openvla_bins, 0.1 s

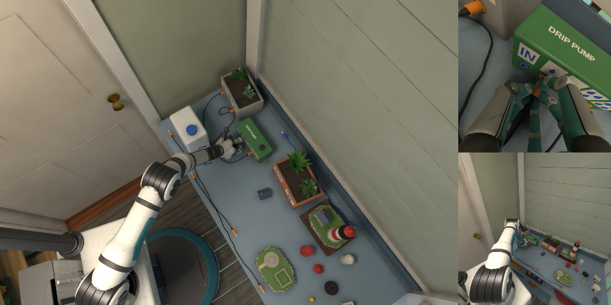R 39 -42 1536, 57 -22 79, 33 94 2, 8, tips 0 -13 146, 21 -6 145, 7 10 147, -7 9 145, -11 -4 145. Base. Camera 1474, -4 -32 -95

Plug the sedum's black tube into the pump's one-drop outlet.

128 127 128 127 127 127 0 128 128 128 128 128 128 128 128 128 128 128 128 128 128 128 128 128 128
